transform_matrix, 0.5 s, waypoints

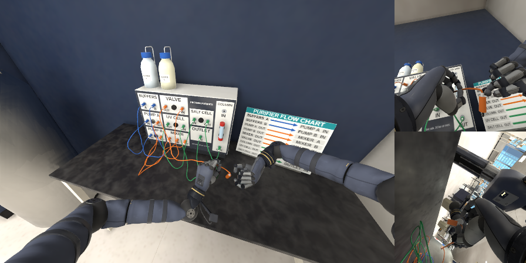R 507 -121 150, 14 94 -30, -97 8 -21, 13, tips 18 27 106, 18 67 108, 6 43 74, -10 40 65, -21 39 60. L 544 -70 176, 76 -64 -11, -22 -10 -97, 0, tips 18 -38 106, 19 -50 107, 7 -45 63, -10 -43 56, -22 -42 51. Base. Head 4 34. Camera 138 6 623, 82 6 -56, 7 -100 0
right matrix: 0.178 -0.974 0.141 0.507 -0.318 0.079 0.945 -0.121 -0.931 -0.213 -0.296 0.150; gripper: 0.013; thumb: 0.018 0.027 0.106; index: 0.018 0.067 0.108; middle: 0.006 0.043 0.074; ring: -0.010 0.040 0.065; little: -0.021 0.039 0.060
left matrix: -0.609 -0.222 0.762 0.544 -0.762 -0.101 -0.639 -0.070 0.219 -0.970 -0.108 0.176; gripper: 0.000; thumb: 0.018 -0.038 0.106; index: 0.019 -0.050 0.107; middle: 0.007 -0.045 0.063; ring: -0.010 -0.043 0.056; little: -0.022 -0.042 0.051
base: 0.000 0.000 0.000
head: 0.069 0.600

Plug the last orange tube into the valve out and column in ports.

right matrix: 0.177 -0.975 0.138 0.505 -0.314 0.077 0.946 -0.098 -0.933 -0.211 -0.292 0.155; gripper: 0.011; thumb: 0.017 0.028 0.106; index: 0.018 0.063 0.107; middle: 0.006 0.043 0.072; ring: -0.011 0.040 0.065; little: -0.020 0.039 0.060
left thumb: 0.019 -0.045 0.102; index: 0.021 -0.043 0.103; ring: -0.010 -0.044 0.056; little: -0.021 -0.041 0.052
head: 0.066 0.602
